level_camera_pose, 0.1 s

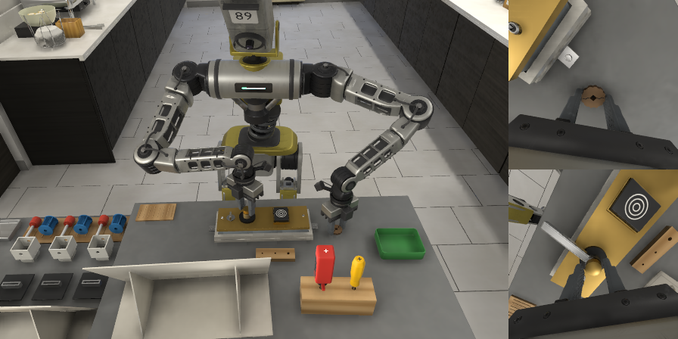R -53 857 873, 1 100 0, 75 -1 -66, 34. L 239 935 852, 0 100 0, 86 0 51, 38. Base. Camera 948, -2 62 78, 100 3 0
R487714468501600500575499434034 L560734463500600500586500551038 B500500500

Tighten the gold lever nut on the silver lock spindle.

R487714468500600501597500476034 L560734463500600500586500551028
